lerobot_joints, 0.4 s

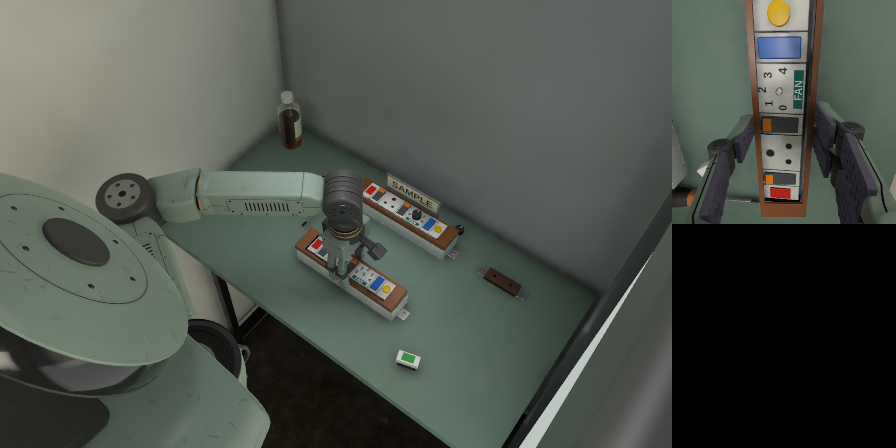R joints -73 93 86 125 90 89 35, 635 72 63, 9 2 -100, -100 -3 -9, 55. Torso joints 605. Base. Camera 94 -374 1130, 45 40 -80, 65 -76 -1
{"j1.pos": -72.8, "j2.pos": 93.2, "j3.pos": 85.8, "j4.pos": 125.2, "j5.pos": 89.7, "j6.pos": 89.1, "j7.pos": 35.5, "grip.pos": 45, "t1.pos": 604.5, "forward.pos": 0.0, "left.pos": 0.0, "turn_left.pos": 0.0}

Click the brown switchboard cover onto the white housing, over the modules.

{"j1.pos": -71.7, "j2.pos": 92.9, "j3.pos": 86.1, "j4.pos": 122.9, "j5.pos": 88.2, "j6.pos": 89.6, "j7.pos": 36.7, "grip.pos": 36, "t1.pos": 604.5, "forward.pos": 0.0, "left.pos": 0.1, "turn_left.pos": 0.0}
